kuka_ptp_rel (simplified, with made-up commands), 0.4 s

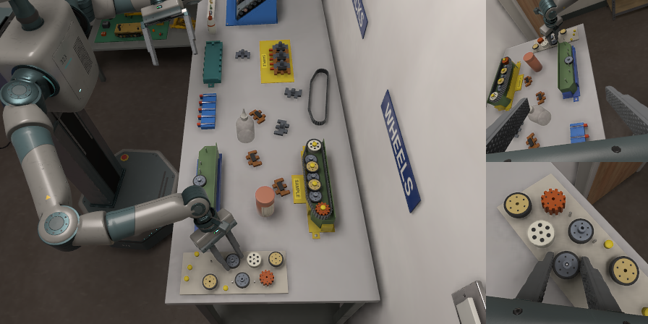R joints 72 60 -77 86 -125 76 71, 714 -567 27, 35 -31 -88, -67 -74 0, 45. L joints 77 30 -42 132 -94 85 10, 486 -5 331, 26 -71 -66, -96 -16 -22, 128. Torso joints 735. Base. Camera 844 -901 1122, -10 53 -84, 99 10 -6

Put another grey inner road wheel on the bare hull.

R: PTP_REL {A1 1.41, A2 0.42, A3 0.61, A4 0.94, A5 0.75, A6 1.93, A7 -0.52}
R: GRIP(35.1)
